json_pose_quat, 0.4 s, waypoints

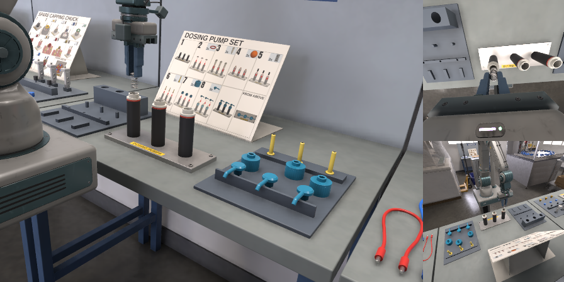R 416 38 176, 0 0 -100, -1 -100 0, 17. Base. Camera -199 -610 339, 78 51 -36, 57 -82 8
{"arm": {"position": [0.416, 0.038, 0.176], "rotation": [0.001, 1.000, -0.006, 0.001], "gripper": 0.017}, "base": [0.000, 0.000, 0.000]}

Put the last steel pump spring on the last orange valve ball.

{"arm": {"position": [0.416, 0.038, 0.161], "rotation": [-0.003, 1.000, -0.004, -0.001], "gripper": 0.012}, "base": [0.000, 0.000, 0.001]}
